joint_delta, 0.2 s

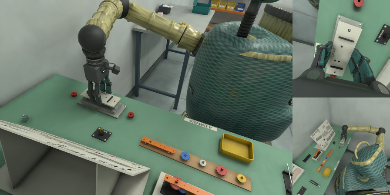R joints 108 23 88 108 107 89 -66, 618 80 883, 0 0 -100, 49 87 0, 57. Torso joints 407. Camera 514 632 1329, -11 -76 -64, -99 10 6

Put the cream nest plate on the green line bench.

R507498505494509507497490
